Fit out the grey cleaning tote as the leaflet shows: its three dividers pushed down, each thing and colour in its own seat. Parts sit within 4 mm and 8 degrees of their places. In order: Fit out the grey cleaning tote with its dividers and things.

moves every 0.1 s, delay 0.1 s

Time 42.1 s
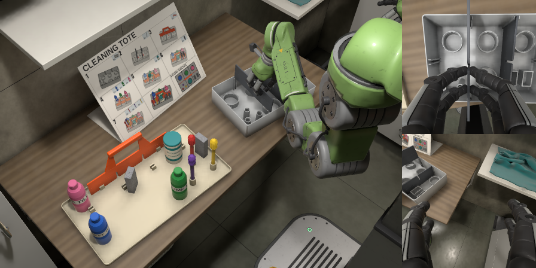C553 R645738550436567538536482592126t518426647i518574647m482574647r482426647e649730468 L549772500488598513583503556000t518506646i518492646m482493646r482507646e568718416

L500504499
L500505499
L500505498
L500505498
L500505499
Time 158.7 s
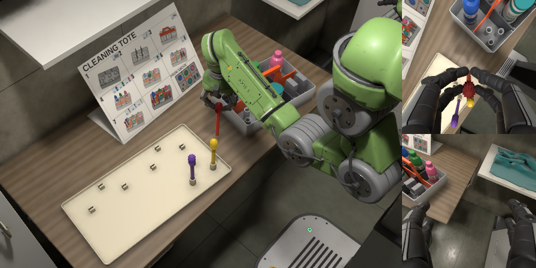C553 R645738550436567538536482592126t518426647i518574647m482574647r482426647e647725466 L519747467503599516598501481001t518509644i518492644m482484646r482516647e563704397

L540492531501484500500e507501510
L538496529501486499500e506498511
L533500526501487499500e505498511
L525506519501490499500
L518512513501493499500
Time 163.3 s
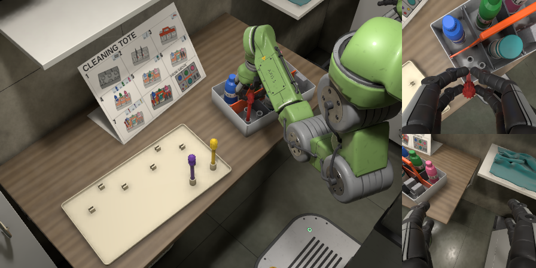C553 R645738550436567538536482592126t518426647i518574647m482574647r482426647e647724465 L539760484499598518600499509001t518509644i518492644m482484646r482516647e566709401

L500505498
L500505498
L500505498
L501505499
L501505499
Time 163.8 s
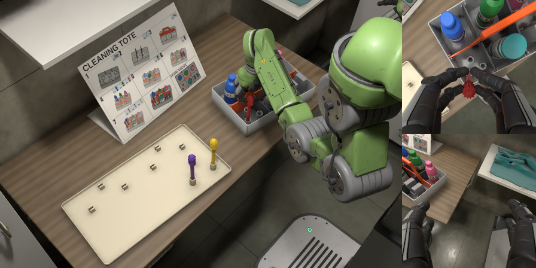C553 R645738550436567538536482592126t518426647i518574647m482574647r482426647e647724465 L540763484499598518600499509001t518509644i518492644m482484646r482516647e567710401

L500505498
L500505498
L500505498
L500504499
hold
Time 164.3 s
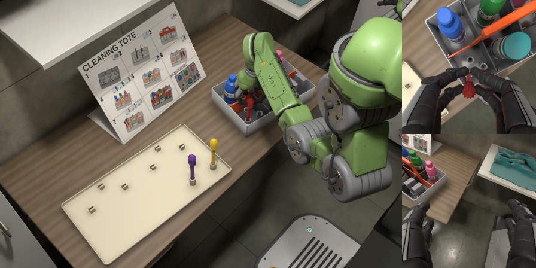C553 R645738550436567538536482592126t518426647i518574647m482574647r482426647e647724465 L540766484499598518600499509001t518509644i518492644m482484646r482516647e567711401

hold
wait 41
Lt500504501i500495501m500504498r500496498
Lt500510502i500489503m500497500r500503500
Lt500513502i500486502m500493500r500507500
Lt500510501m500492500r500507500
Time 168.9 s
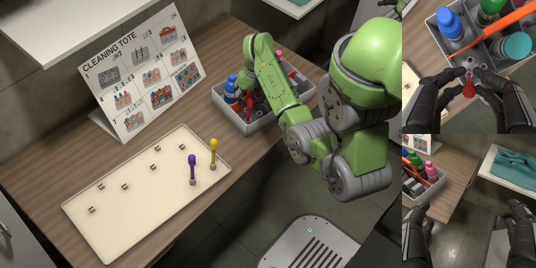C553 R645738550436567538536482592126t518426647i518574647m482574647r482426647e647724465 L540766484499598518600499509019t518518646i518483646m482482646r482519646e567711401

hold
Lt500502500m500497500r500502500
hold
L500498498
L500492498
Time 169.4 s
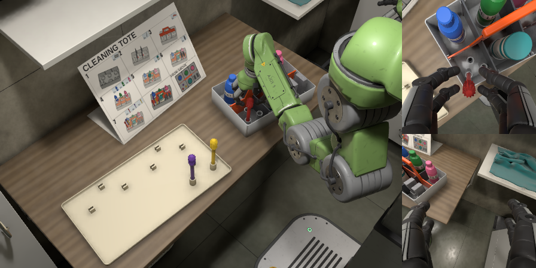C553 R645738550436567538536482592126t518426647i518574647m482574647r482426647e647724465 L540766484499598518600499509030t518523646i518477646m482476646r482524646e567711401

L500485499
L500481499
L499480497500501500500t500504500i500495500m500497500r500504500
L494482491501504500500t500505500m500496500
L487486484501508499500
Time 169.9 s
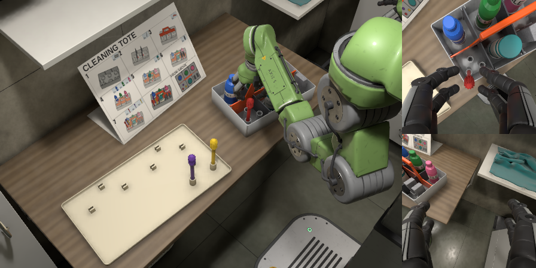C553 R645738550436567538536482592126t518426647i518574647m482574647r482426647e647724465 L539758483499598518600500507034t518525646i518475646m482475646r482526646e567709401

L481491477501511499500
L476494473501513499500
Re500499500 L472496470502515499500e497505489
L469497468502516499500
L468499467501517499500
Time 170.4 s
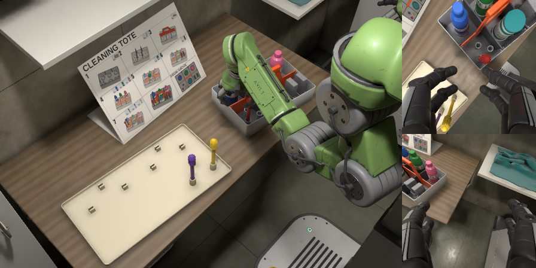C553 R645738550436567538536482592126t518426647i518574647m482574647r482426647e647724465 L526754469506598521598498481040t518528646i518472646m482472646r482528646e565709394

L468499468501517499500
L468499467501517499500
L468499466502517499500
L468500464502517499500
L469500462501516500500
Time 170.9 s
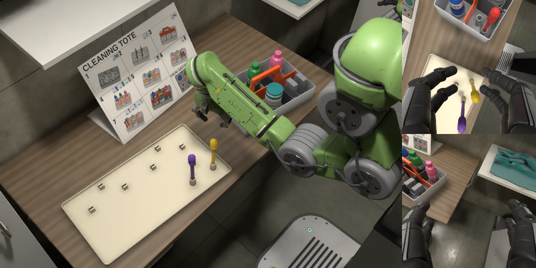C553 R645738550436567538536482592126t518426647i518574647m482574647r482426647e647724465 L509754451515596522587497451040t518528646i518472646m482472646r482528646e560708392

L473500459501515500500
Re500499500 L478499460501514501500e491501495
L485500464501512501500
L490502470501509501500
L494507480500505501500
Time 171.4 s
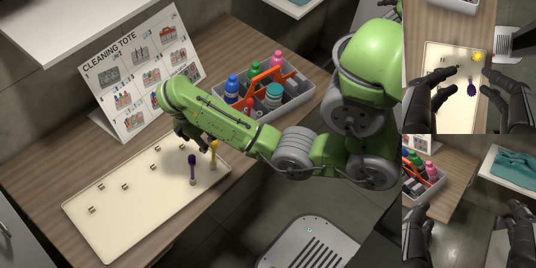C553 R645738550436567538536482592126t518426647i518574647m482574647r482426647e647724465 L498754431520596520573500432040t518528646i518472646m482472646r482528646e556708390

L497510489500503501500
L499507495
hold
hold
hold
hold
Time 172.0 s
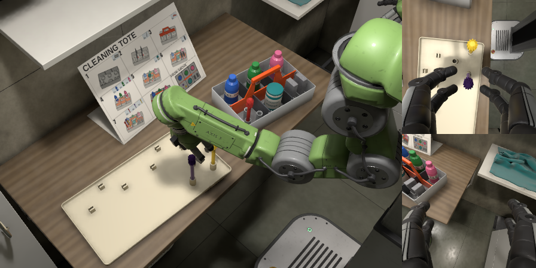C553 R645738550436567538536482592126t518426647i518574647m482574647r482426647e647724465 L498757429519596520571500430040t518528646i518472646m482472646r482528646e556710389

hold
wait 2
L501504500
L501510501
L501514500500499500500
L500516499
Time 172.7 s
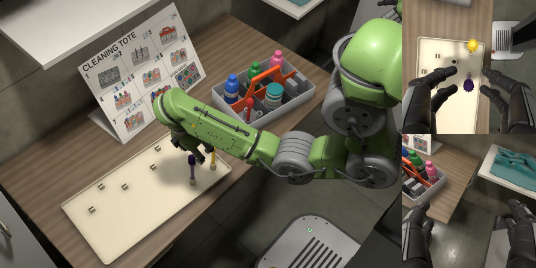C553 R645738550436567538536482592126t518426647i518574647m482574647r482426647e647724465 L498761429520596520572500430040t518528646i518472646m482472646r482528646e556712389

L500514499
L501510499
L501505499
hold
hold
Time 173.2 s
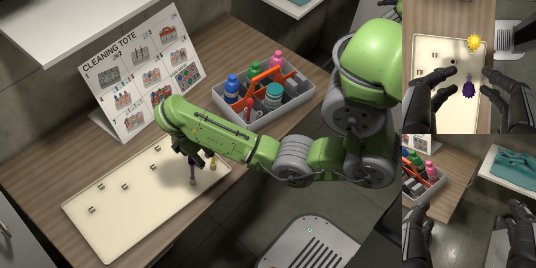C553 R645738550436567538536482592126t518426647i518574647m482574647r482426647e647724465 L498765429519596520572500430040t518528646i518472646m482472646r482528646e557714389

Lt500498500i500502500m500502500r500498500
Lt500492500i500507500m500508500r500492500
Lt500488500i500511500m500511500r500488500
Lt500488500i500511500m500511500r500488500
Lt500493500i500511500m500510500r500493500
Lt500497499i500504499m500505499r500495499
Lt500498498i500504498m500506497r500493497
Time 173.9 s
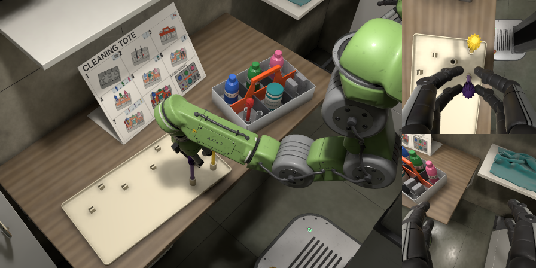C553 R645738550436567538536482592126t518426647i518574647m482574647r482426647e647724465 L498765429519596520572500430012t518514646i518486646m482483647r482517647e557714389

Lm500506497
hold
hold
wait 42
L501499499
L501493499
